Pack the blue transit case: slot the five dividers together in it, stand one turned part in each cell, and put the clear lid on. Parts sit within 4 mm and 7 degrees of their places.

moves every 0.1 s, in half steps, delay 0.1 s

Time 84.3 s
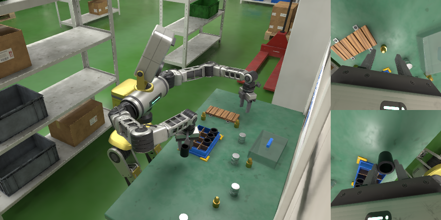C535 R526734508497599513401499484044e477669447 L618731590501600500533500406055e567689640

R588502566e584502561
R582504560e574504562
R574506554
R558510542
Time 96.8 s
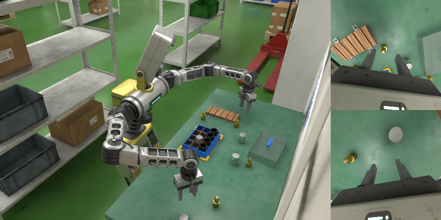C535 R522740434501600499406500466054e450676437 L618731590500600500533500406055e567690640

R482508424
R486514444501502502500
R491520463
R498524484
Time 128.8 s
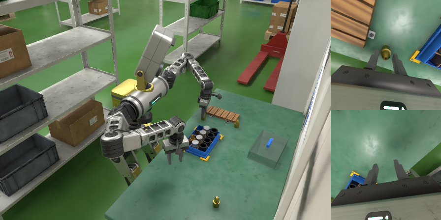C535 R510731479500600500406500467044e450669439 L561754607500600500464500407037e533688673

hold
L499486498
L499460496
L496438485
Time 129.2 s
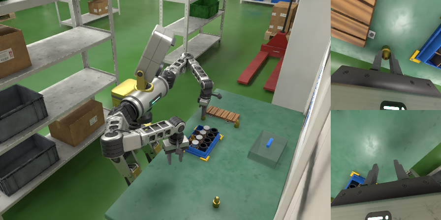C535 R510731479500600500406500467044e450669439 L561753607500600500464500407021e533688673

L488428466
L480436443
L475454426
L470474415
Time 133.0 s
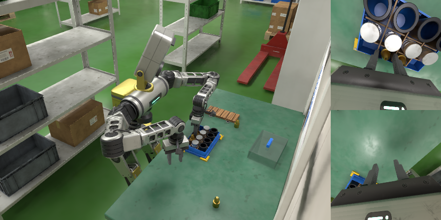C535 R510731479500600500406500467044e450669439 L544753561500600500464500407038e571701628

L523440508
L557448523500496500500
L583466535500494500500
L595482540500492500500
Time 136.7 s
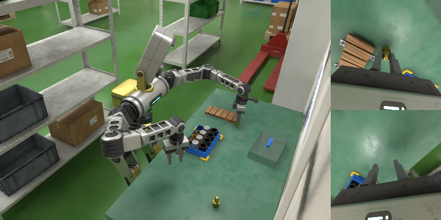C535 R510731479500600500406500467044e450669439 L610750588500600500481500402022e565696644

L444432485e492480515
L421454479e490488517
L407476474e490494515
L401490474e492494515
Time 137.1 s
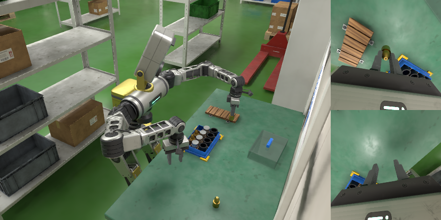C535 R510731479500600500406500467044e450669439 L597736584500600500481500402022e563692647

L401498472e495496505
L401500472
L401500472
L401500472
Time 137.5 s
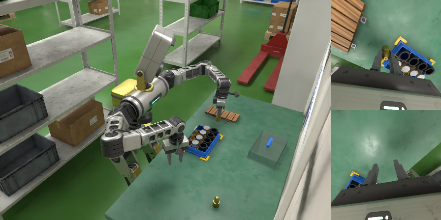C535 R510731479500600500406500467044e450669439 L576735578500600500481500402022e562691649

L405502473
L414502477
L432508480
L452516487
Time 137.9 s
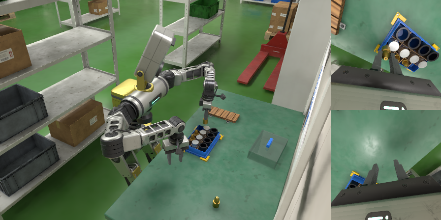C535 R510731479500600500406500467044e450669439 L558735574500600500481500402022e564691645

L471520494
L489522497
L498518499
L500508500
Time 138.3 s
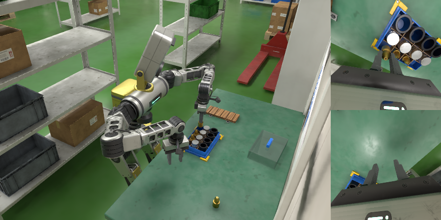C535 R510731479500600500406500467044e450669439 L551740572500600500481500402022e566693642

hold
hold
L500512500
L500528500
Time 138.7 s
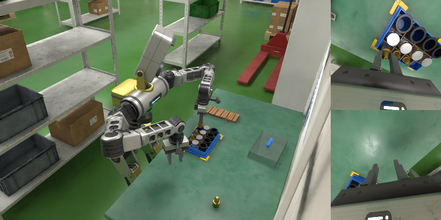C535 R510731479500600500406500467044e450669439 L551741572500600500481500402022e566694642

L500538500
L500542500
L500538500
L500530500
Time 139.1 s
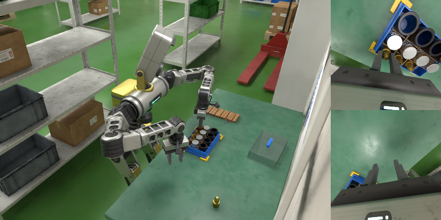C535 R510731479500600500406500467044e450669439 L551749572500600500481500402022e565697642

L500514500
hold
hold
R500500500500500500494 L500500500500500500519
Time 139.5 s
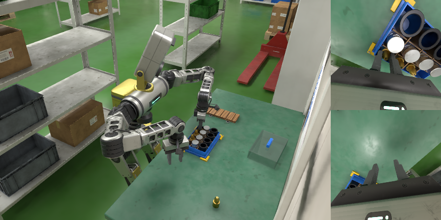C535 R510731479500600500406500467044e450669439 L551753572500600500481500402022e565699643

hold
hold
hold
R512502490 L500484500
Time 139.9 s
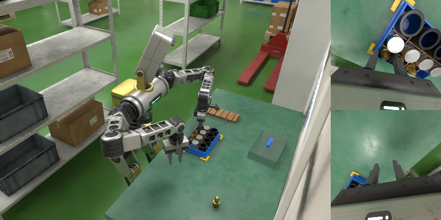C535 R510731479500600500406500467038e450669439 L551753572500600500481500402041e565699643

R532504474500498500500 L500456500e503478497
R551506460500494500500 L508430506500498500500e500464506
R565508450500492500500 L524418520502496499500
R572510446500492500500 L545426535500492500500
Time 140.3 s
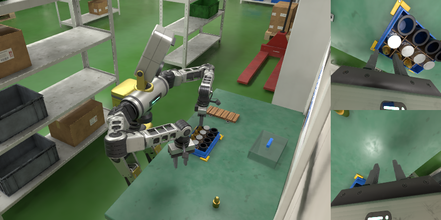C535 R518732472500600500407500465038e453669439 L553742573500600500482500402041e565694643

R575512443500492500500 L564446550500490500500
R577510441499492498500e551504512 L576466562500492500500
R577512441499492498500e554502516 L581482566500492500500
R575514441498492499500 L583492566500490500500
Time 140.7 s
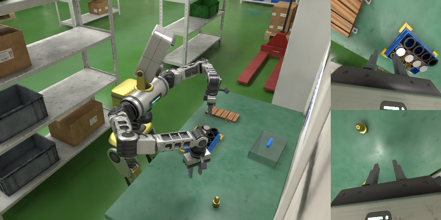C535 R532734462500600501408500460038e464671441 L564732582500600500487500401041e559690653

R575516441498492501500 L583498566502490499500
R571518444500492500500 L583500566502492499500
R563522451499494498500 L584500568500492500500
R550526463499494498500 L581500564500492500500
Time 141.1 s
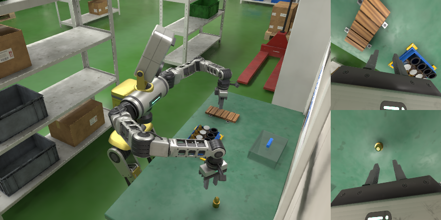C535 R550738448500600500411500454038e477674445 L585730598500600500495500400041e552690660

R534528474 L573500558501492498500
R520530484 L562502549501492498500
R509528493 L549500540
R502520499 L532500526500498500500
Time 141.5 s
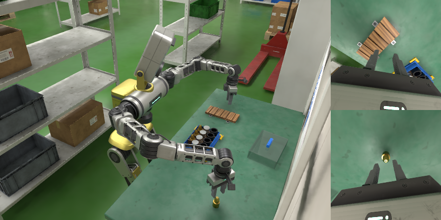C535 R556743443500600500412500452038e485679449 L598731610500600500500500400041e550690662

L515500510
hold
hold
hold
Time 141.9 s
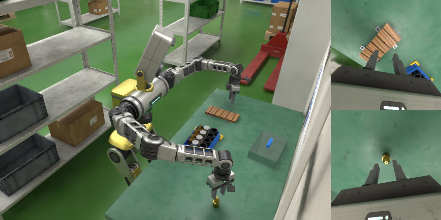C535 R557746443500600500412500452038e485680449 L602731613500600500501500400041e551690661

R498514499
R498528499500498500500
R498538499
R500538500
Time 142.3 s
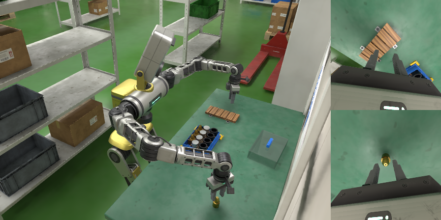C535 R556749443500600500413500451038e485682449 L602731613500600500501500400041e551690661

R500524500
hold
hold
R500500500500500500462
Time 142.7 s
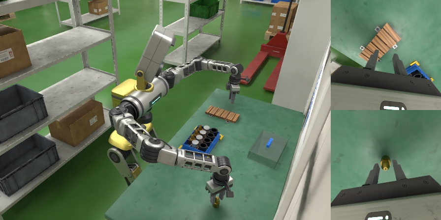C535 R556754443500600500413500451038e486684449 L602731613500600500501500400041e551690661

hold
hold
hold
R501496502
R499472504
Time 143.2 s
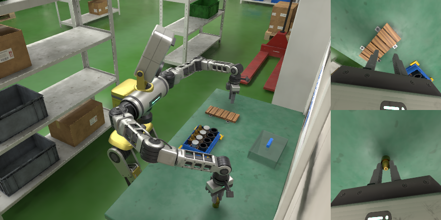C535 R556754443500600500413500451021e486684449 L602731613500600500501500400041e551690661

R499442511
R492426531
R487428556e483452499
R480444576
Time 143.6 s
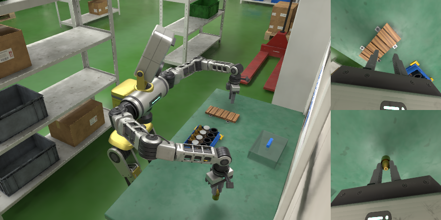C535 R555742447500600500413500451021e484679448 L602731613500600500501500400041e551690661

R478462590
R476480596
R474490599
R475496601
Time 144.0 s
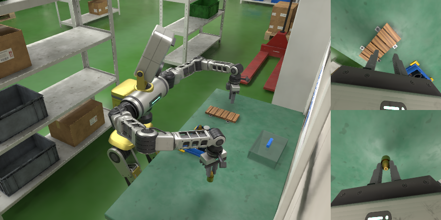C535 R551735464500600500413500451021e481672448 L602731613500600500501500400041e551691661

R475498601
R475498601e520480519
R475498601e526478524
R475498601e529482527
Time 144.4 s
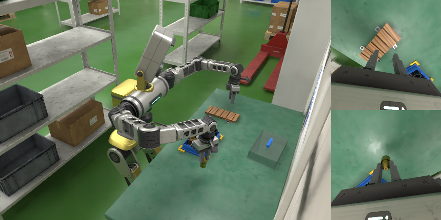C535 R544735489500600500413500451021e483668451 L602731613500600500501500400041e551690661

R477498600e534484532
R477500600
R474500599
R474500599
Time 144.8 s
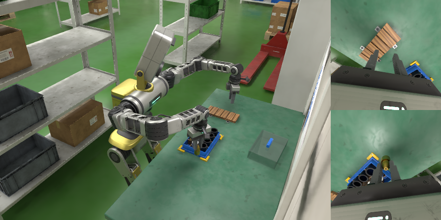C535 R539735510500600500413500451021e490665457 L602731613500600500501500400041e551690661

R476500598
R478502591
R479504579
R483510563
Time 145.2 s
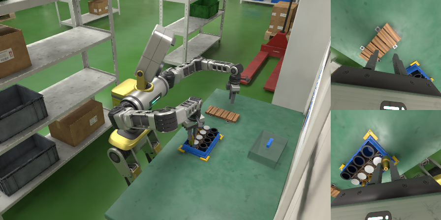C535 R534736528500600500413500451021e499663468 L602731613500600500501500400041e551690661

R488514545e521496536
R495520524
R498520507
R500514500
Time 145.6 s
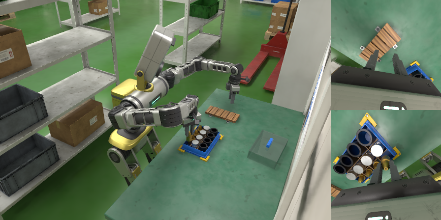C535 R532740539500600500413500451021e504662476 L602731613500600500501500400041e551690661

hold
hold
hold
R499512498
R499526498
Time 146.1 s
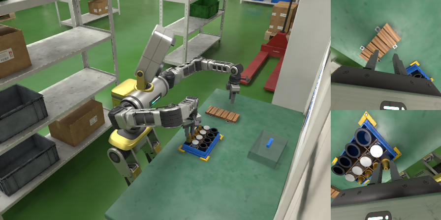C535 R532741539500600500413500451021e505663476 L602731613500600500501500400041e551690661

R500538500
R501542502
R500538500
R500528500
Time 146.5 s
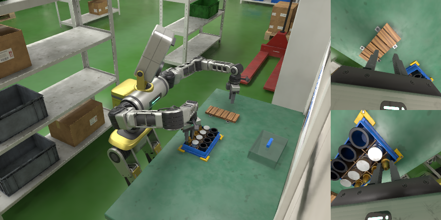C535 R532749539500600500413500451021e507667476 L602731613500600500501500400041e551690661

R500516500
hold
hold
R500500500500500500519 L500500500500500500540
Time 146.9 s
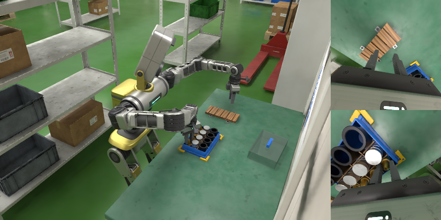C535 R532753539500600500413500451021e508669477 L602731613500600500501500400041e551690661

L500500500500500500540
L500500500500500500534
hold
hold
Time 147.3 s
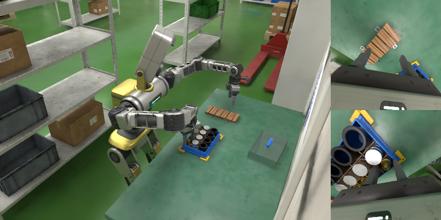C535 R532753539500600500413500451040e508669477 L602731613500600500501500400081e551690661

hold
R500494500 L501500498500496500500
R500470500 L507500481501484502500
R499444496 L513500465501470504500
R491426482 L517500458499464504500
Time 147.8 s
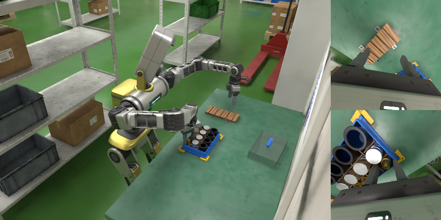C535 R532752539500600500413500451040e507668476 L603731612500600500504500400086e552691660

R479420464 L519498457499462504500
R466434445e441460448 L519498457497462505500e529492465
R456454427 L518500455497462505500
R449474417 L518500455497462505500
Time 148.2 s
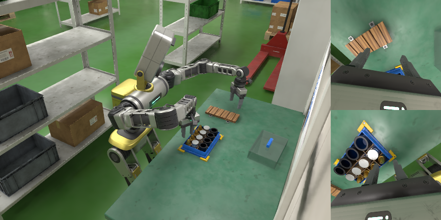C535 R527735531500600500413500451040e498660468 L607731602495600498533500406086e559691652

R448486413 L518500455497462505500
R448494411 L519500457497462505500
R446498412e406512440 L519500457497464505500
R446500412e397514446 L518500455497464503500
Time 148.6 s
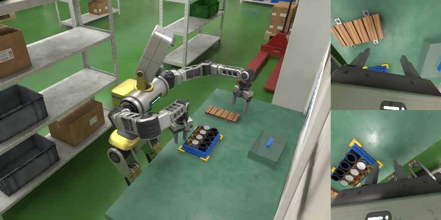C535 R516731513500600501413501451040e480660452 L611731593492600495559500419086e564690645

R448500413 L518500455497462503500
R452502420498500501500 L519500457495462504500
R457502429 L519500457495462504500
R465500443 L521500457494462502500
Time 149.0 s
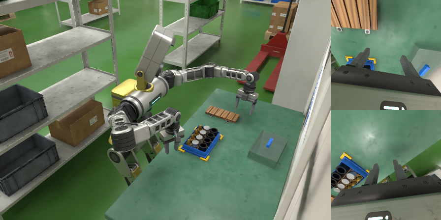C535 R505731495500600501413501451040e457665441 L615730583491599490579500439086e568691637

R473500456 L520498455494464502500
R485500475 L520500455494464502500
L521500457494462502500
L521500459494462502500
